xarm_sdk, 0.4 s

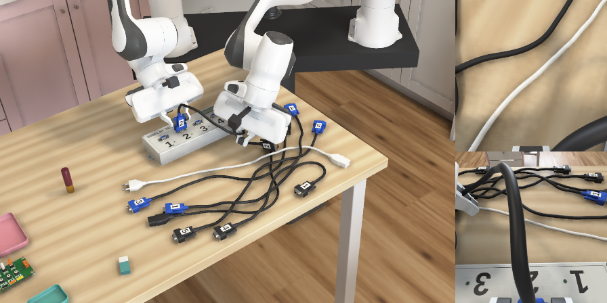R 690 -270 879, 69 47 -55, 56 -83 -1, 30. L 757 -102 850, 30 -36 -88, -53 -83 16, 0. Camera 2045 -56 1852, -78 -5 -63, -2 100 -6
right.set_servo_cartesian([690.0, -269.8, 878.9, -179.3, -56.8, 33.6])
right.set_gripper_position(317)
left.set_servo_cartesian([756.5, -102.0, 850.5, 169.4, -26.3, -27.4])
left.set_gripper_position(0)

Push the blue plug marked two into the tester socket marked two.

right.set_servo_cartesian([689.4, -271.0, 879.8, -179.3, -56.9, 33.6])
right.set_gripper_position(4)
left.set_servo_cartesian([755.6, -102.9, 836.2, 171.1, -26.2, -24.4])
left.set_gripper_position(255)
